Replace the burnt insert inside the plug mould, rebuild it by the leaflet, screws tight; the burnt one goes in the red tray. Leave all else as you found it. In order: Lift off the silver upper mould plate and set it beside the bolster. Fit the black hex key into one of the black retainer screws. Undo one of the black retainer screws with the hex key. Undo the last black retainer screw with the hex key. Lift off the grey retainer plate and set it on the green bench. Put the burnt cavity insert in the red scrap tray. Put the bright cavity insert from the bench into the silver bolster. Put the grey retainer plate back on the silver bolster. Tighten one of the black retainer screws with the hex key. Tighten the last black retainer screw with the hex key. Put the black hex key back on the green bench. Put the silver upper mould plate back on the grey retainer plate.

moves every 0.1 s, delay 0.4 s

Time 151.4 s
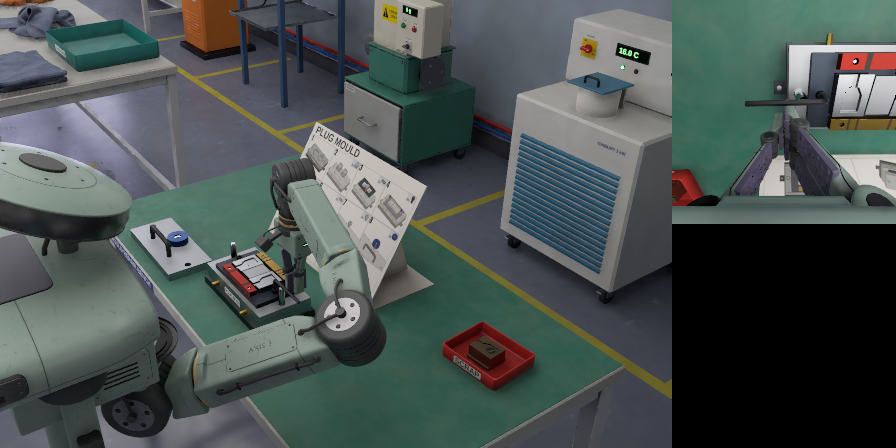C530 R475720565500600501444499583000e505681481

R500500553
R522500550
R543500531
R554500510
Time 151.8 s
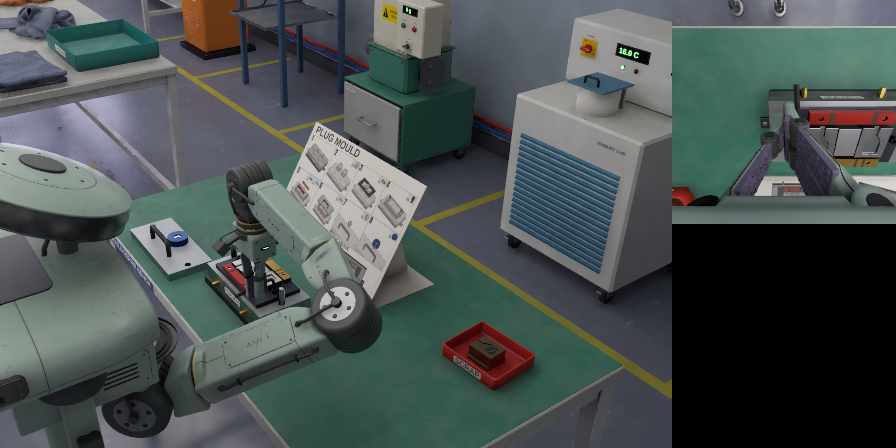C530 R457720570501600500444500583000e502677497

R551500483e508502467
R539500463e507498452
R517500450
R493500447
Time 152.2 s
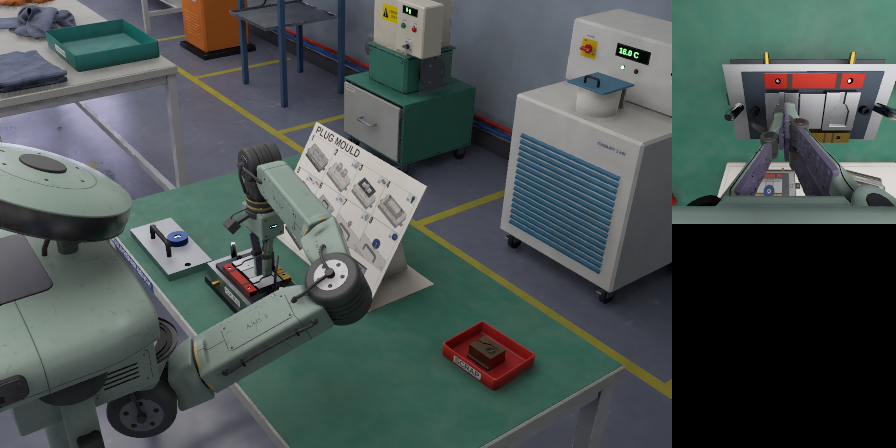C530 R467720586500600499444500583000e502680504

R469500458
R453500475e499497494
R447500500e498494523
R450500522e494488543
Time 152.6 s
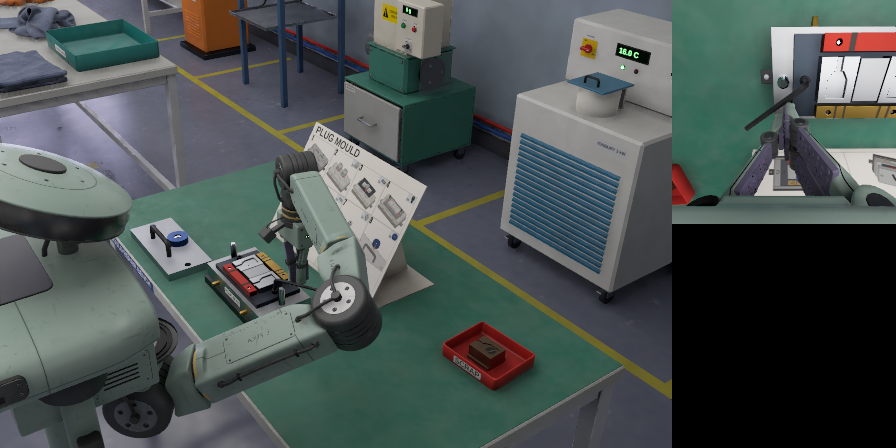C530 R479720571500600501444499583000e504680484

R468500542
R488500553
R515500552
R536501539
